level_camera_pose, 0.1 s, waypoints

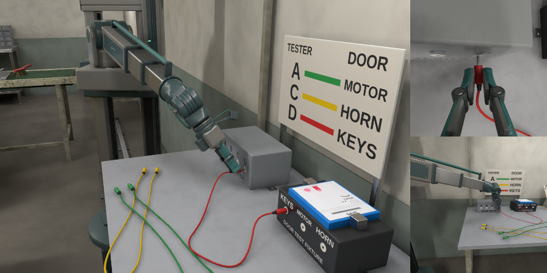R 81 426 898, 58 80 -15, 28 -37 -88, 11. Base. Camera 487, 0 35 94, 100 0 0
R520606474558580485528463412011 B500500500

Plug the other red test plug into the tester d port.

R523606475558580485528463412000
